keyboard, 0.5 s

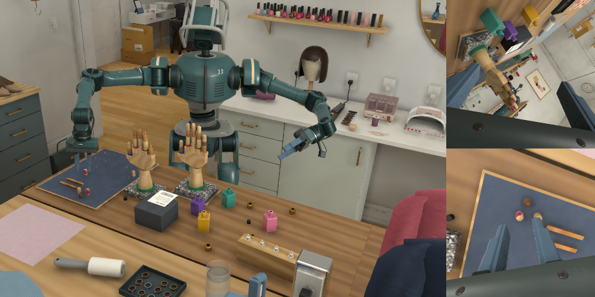R -509 824 1446, -4 99 -13, -100 -5 -8, 30. L 260 748 1482, -84 38 -40, 3 -70 -72, 100. Base. Camera 960, 1 45 89, 100 -3 0

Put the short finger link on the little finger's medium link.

R> a16 f56 s5 k2 e10 l3
